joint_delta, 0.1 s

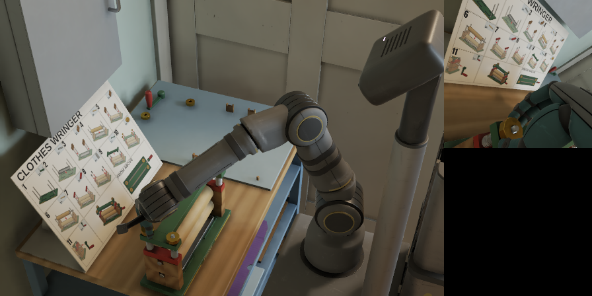R joints -14 16 31 101 -48 74 110, 441 182 186, 1 -1 -100, 65 -76 1, 22, tips 12 20 104, 18 55 105, 4 55 105. Torso joints 428. Base. Camera -86 1018 1249, 29 -70 -65, -93 -37 -1

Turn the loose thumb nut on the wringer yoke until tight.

R468555482428521601600485t504521494i499489496m500492497 B500500500
